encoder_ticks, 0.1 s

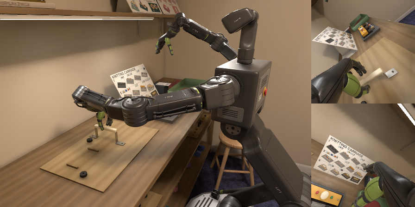R joints 114 35 -78 81 -101 93 -135, 563 -177 385, 0 0 -100, 100 0 0, 96, tips 15 -12 123, 21 106 124, 4 106 125, -13 107 122, -28 104 102. L joints 77 52 -72 55 116 -84 -78, 549 361 94, 0 -1 -100, -20 98 -1, 34, tips 15 -22 125, 24 -71 125, 6 -71 125, -10 -40 67, -21 -39 60. Torso joints 365. Base. Camera -205 950 574, 56 -74 -37, -80 -59 -1
3348,2447,1163,2972,897,3107,509,96,15,-12,123,21,106,124,4,106,125,-13,107,122,-28,104,102,2929,2637,1228,2674,3363,1095,1159,34,15,-22,125,24,-71,125,6,-71,125,-10,-40,67,-21,-39,60,365,0,0,2048

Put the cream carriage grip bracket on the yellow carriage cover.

3348,2447,1163,2972,898,3107,509,96,15,-12,123,21,106,124,4,106,125,-13,107,122,-28,104,102,2920,2635,1229,2671,3362,1102,1153,34,15,-22,125,24,-72,125,6,-72,125,-10,-40,67,-21,-39,60,365,0,0,2048
